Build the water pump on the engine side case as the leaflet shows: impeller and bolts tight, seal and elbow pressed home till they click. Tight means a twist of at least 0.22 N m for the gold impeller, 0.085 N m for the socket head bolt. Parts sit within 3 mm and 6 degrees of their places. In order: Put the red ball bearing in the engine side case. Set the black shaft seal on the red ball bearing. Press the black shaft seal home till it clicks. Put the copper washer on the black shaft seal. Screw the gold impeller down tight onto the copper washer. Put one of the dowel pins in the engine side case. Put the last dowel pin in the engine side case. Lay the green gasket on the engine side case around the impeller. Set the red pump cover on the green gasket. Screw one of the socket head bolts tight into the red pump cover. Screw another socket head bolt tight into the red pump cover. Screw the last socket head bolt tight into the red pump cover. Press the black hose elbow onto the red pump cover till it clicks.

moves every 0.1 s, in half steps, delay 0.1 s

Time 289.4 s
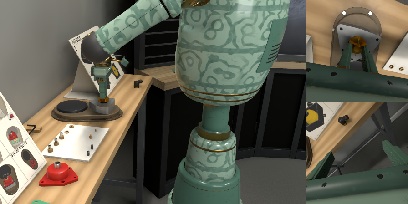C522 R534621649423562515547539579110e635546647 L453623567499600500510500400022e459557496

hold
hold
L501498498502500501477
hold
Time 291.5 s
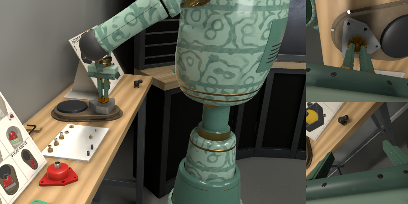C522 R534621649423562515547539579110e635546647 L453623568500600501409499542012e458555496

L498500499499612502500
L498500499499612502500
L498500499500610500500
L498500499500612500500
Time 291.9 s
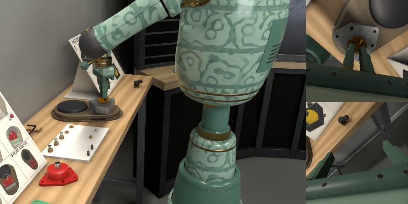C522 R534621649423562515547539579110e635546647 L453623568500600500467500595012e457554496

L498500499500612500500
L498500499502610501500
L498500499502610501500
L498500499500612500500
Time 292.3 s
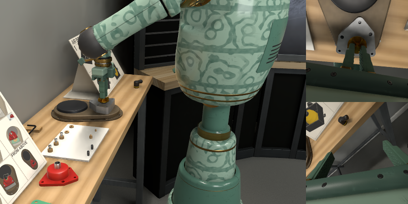C522 R534621649423562515547539579110e635546647 L453623567500600501546500589012e457554496

L497500501500612500500
L497500501502610501500
L497500501502612501500
L499500502500612500500
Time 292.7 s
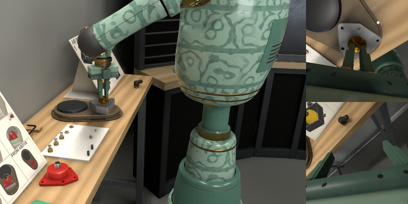C522 R534621649423562515547539579110e635546647 L453623567500600501596500528012e456553496

L499500502500604500510
L499500502502566501500
L500500500
L501498498500504500500
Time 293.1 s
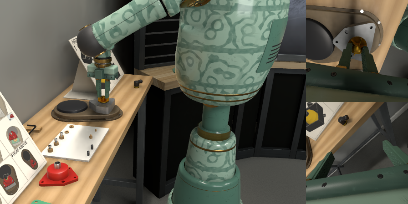C522 R534621649423562515547539579110e635546647 L453623568499600501595501469022e456553496

L501498498500492500500
L500500500500454500500
L502500501500414500500
L502500501500394500500
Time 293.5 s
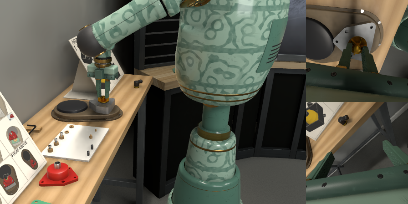C522 R534621649423562515547539579110e635546647 L453623567499600501599501490022e456553496

L500498500500390500500
L500498500500388500500
L500500500500388500500
L501500498500390500500
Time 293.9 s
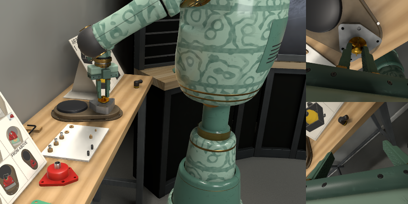C522 R534621649423562515547539579110e635546647 L453623568500600501576500564022e457553496

L501500498500388500500
L500498500500388500500
L500498500500390500500
L500500500500388500500e507508500
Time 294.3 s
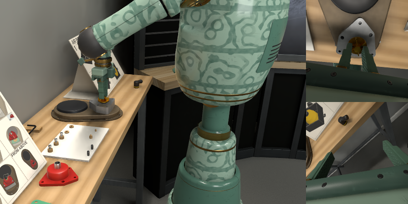C522 R534621649423562515547539579110e635546647 L453623567499600501506499600022e457554496

L500500500500390500500
L503500499500388500500
L500500500500388500500
L500500500500390500500
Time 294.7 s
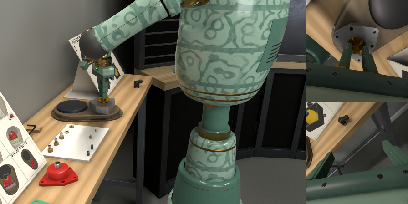C522 R534621649423562515547539579110e635546646 L453623568499600501433499574022e458555496

L500500500500390500500
L501500498500388500500
L501500498500388500500
L500498500500390500500
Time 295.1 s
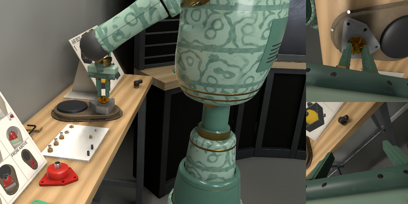C522 R534621649423562515547539579110e635546646 L453623568499600501400499502022e458556496

L500498500500390500500
L500498500500390500500
L500500500500388500500
L500500500500390500500
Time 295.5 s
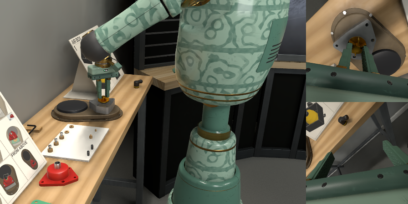C522 R534621649423562515547539579110e635546646 L453623568499600500429500430022e459556496

L501500498500388500500
L501500498500388500500
L500500500500396500500
L500498500502434501500
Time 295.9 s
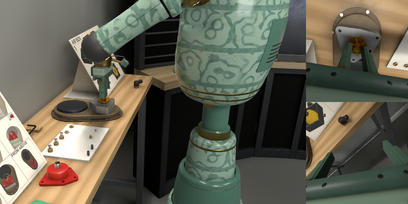C522 R534621649423562515547539579110e635546646 L453623567499600500501500400022e460557496

hold
L501500498500496500500
L501500498500500500477
hold
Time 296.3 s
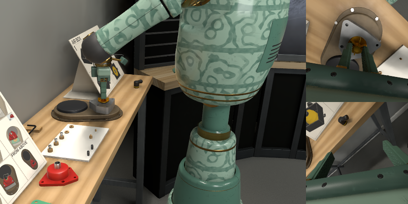C522 R534621649423562515547539579110e635546646 L453623567499600500521500402022e460557496

hold
hold
hold
hold
L500500500500544500500
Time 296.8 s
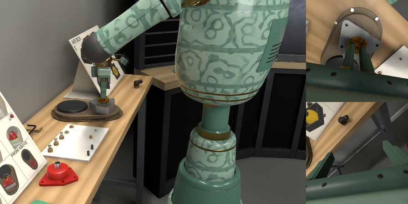C522 R534621649423562515547539579110e635546646 L453623567499600501521501402013e460557496

L500500500500590500500
L500500500500610500500
L500500500498610499500
L500500500498610499500
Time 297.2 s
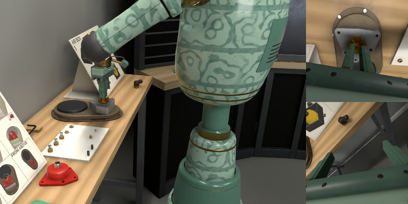C522 R534621649423562515547539579110e635546646 L453623568499600501452500413013e459556496

L501500498500610500500
L501500498500610500500
L501500498500612500500
L500500500500610500500
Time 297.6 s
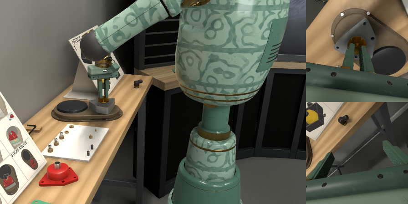C522 R534621649423562515547539579110e635546646 L453623568500600501403500474012e458556496

L498500499500610500500
L498500499500612500500
L498500499500612500500
L498500499499610502500
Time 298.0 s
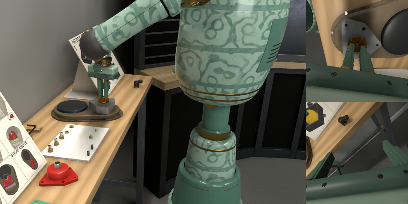C522 R534621649423562515547539579110e635546646 L453623568500600501414500552012e458555496

L498500499499610502500
L498500499500612500500
L498500499500612500500
L498500499500610500500
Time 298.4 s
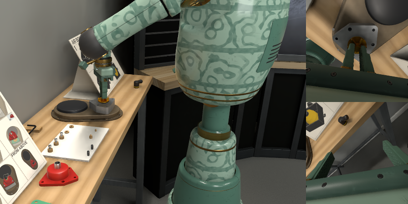C522 R534621649423562515547539579110e635546646 L453623568500600500478500597012e457554496

L498500499502610501500
L498500499502612501500
L498500499500612500500
L498500499500612500500
